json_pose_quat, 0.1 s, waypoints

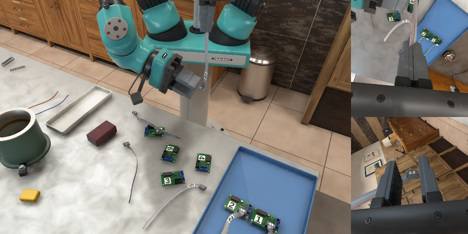R 664 45 1005, 25 91 -32, -23 -27 -94, 25. L 684 71 1176, -1 0 -100, 2 100 -1, 0. Camera 1184 95 1395, -72 -13 -68, -16 99 -1
{"right": {"position": [0.664, 0.045, 1.005], "rotation": [0.581, -0.796, 0.170, -0.034], "gripper": 0.025}, "left": {"position": [0.684, 0.071, 1.176], "rotation": [0.005, -0.008, -1.000, 0.003], "gripper": 0.000}}

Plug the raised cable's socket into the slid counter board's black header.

{"right": {"position": [0.668, 0.053, 1.001], "rotation": [0.579, -0.796, 0.171, -0.037]}, "left": {"rotation": [0.005, -0.007, -1.000, 0.003]}}
